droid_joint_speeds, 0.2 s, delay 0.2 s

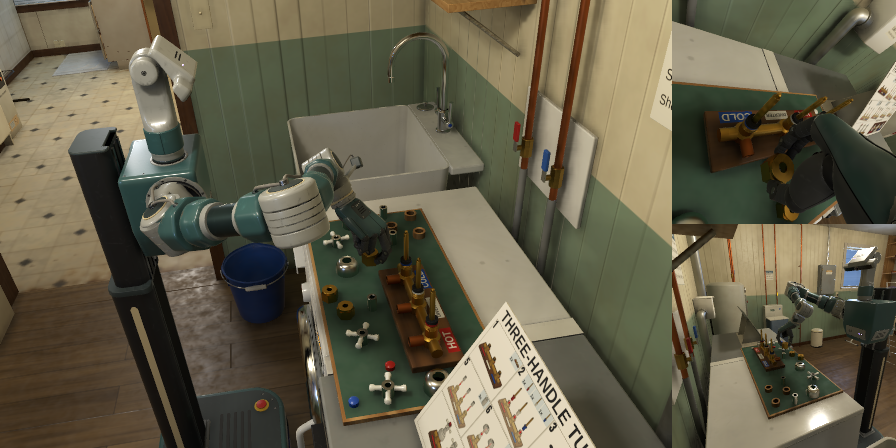R joints 119 40 -115 127 -106 94 -55, 464 -134 129, -1 0 -100, 74 -68 -1, 30, tips 15 23 124, 24 67 125, 6 69 125, -10 41 57, -21 40 52. Torso joints 639. Base. Camera 296 -1163 903, 8 83 -55, 99 -13 -6

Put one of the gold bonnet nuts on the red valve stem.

[0.19, 0.63, 0.07, -0.17, -0.02, -0.40, -1.40, 0.84, 0.000, 0.000, 0.000, 0.000, 0.000, 0.000, 0.000, 0.000, 0.000, -0.001, 0.006, -0.003, -0.002, 0.005, -0.004, 0.000, 0.000, 0.000, 0.00]
